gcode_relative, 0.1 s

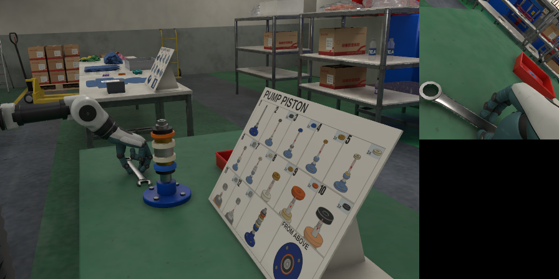R 548 -262 816, 7 -1 -100, 100 -1 7, 18, tips 16 30 124, 25 62 126, 6 63 126, -10 43 56, -22 42 51. Base. Camera 333 -1316 1209, 38 88 -29, 91 -40 -4

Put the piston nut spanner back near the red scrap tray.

G91 G1 X0.0 Y0.0 Z0.0 A0.0 B0.0 C0.0 S34.7
M100 (thumb) -0.3 -5.8 0.0
M100 (index) -0.9 8.0 -1.0
M100 (middle) -0.1 5.0 -1.1
M100 (ring) 0.5 -0.5 1.6
